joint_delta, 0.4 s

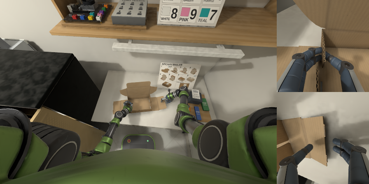R joints 24 20 54 48 -104 59, 507 -286 36, -3 28 -96, 10 -95 -28, 52, tips 0 -35 146, 12 34 147, -12 34 147. L joints -13 -16 84 77 -27 24, 495 106 40, 82 4 -57, 5 -100 0, 0, tips 0 6 144, 12 -8 145, -12 -7 146. Torso joints 761. Base. Head 0 60. Camera 96 -1 950, 50 0 -87, 0 -100 0

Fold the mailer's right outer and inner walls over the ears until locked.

R472485509510524514501t500500500i500500500m500500500 L500505478538501453500t500473483i500523489m500522488 B500500500
